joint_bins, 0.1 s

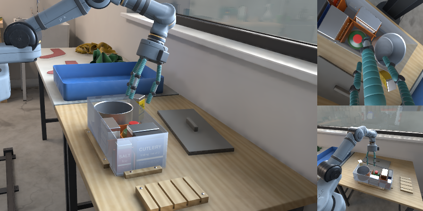R joints -12 27 52 62 -43 102 59, 567 -121 170, -36 -10 -93, -91 24 33, 80. Torso joints 782. Base. Camera 166 -1205 554, 39 86 -34, 92 -39 5

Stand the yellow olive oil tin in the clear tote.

126 126 123 133 135 120 109 160 128 128 128 128
